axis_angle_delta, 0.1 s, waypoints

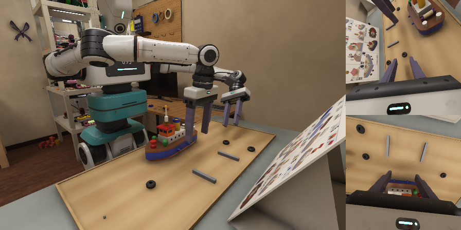R 524 9 925, -10 -1 -99, -1 -100 1, 84. L 540 244 902, 20 -69 -70, -92 11 -37, 44. Base. Camera 837 -450 1161, -65 70 -29, 74 67 -3

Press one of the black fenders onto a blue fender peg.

right position: 0.2 0.5 -0.8; rotation: 0.09 -0.05 0.99 2.4
left position: 1.7 -1.6 -0.5; rotation: -0.69 0.42 0.58 11.9
base: 0.0 0.0 0.0
